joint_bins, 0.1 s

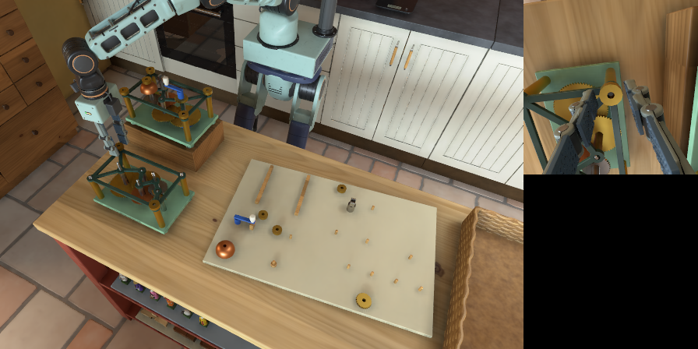R joints 6 61 -34 56 31 71 48, 643 -228 958, 0 1 -100, -99 -13 0, 38. Torso joints 402. Base. Camera 1120 446 1703, -58 -26 -77, -43 90 1

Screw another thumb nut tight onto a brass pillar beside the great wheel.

131 127 136 127 120 127 89 70 128 128 128 128
